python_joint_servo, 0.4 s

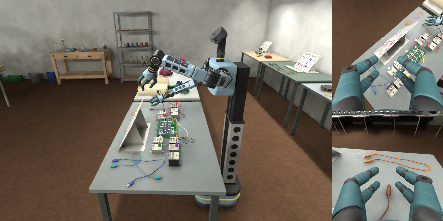R joints 17 41 -30 66 97 -5 38, 634 -367 80, 90 15 -41, 16 -99 -1, 34, tips 19 -25 131, 19 25 131, -19 25 131, -19 -25 131. L joints 123 63 -103 72 -61 82 -124, 573 363 503, 39 -40 -83, -71 -71 0, 40, tips 19 28 131, 19 -28 131, -19 -28 131, -19 28 131. Torso joints 810. Base. Camera 393 1538 888, 4 -90 -43, -100 -4 -2
right.servo_j([0.290, 0.708, -0.522, 1.151, 1.697, -0.093, 0.671])
right.gripper.move(0.034)
right.move_thumb(0.019, -0.025, 0.131)
right.move_index(0.019, 0.025, 0.131)
right.move_middle(-0.019, 0.025, 0.131)
right.move_ring(-0.019, -0.025, 0.131)
left.servo_j([2.152, 1.097, -1.794, 1.255, -1.072, 1.440, -2.160])
left.gripper.move(0.040)
left.move_thumb(0.019, 0.028, 0.131)
left.move_index(0.019, -0.028, 0.131)
left.move_middle(-0.019, -0.028, 0.131)
left.move_ring(-0.019, 0.028, 0.131)
torso.move(0.810)
base.move(0.000, 0.000, 0.000)

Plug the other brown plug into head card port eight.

right.servo_j([0.293, 0.669, -0.502, 1.109, 1.698, -0.086, 0.635])
left.gripper.move(0.039)
left.move_middle(-0.019, -0.027, 0.131)
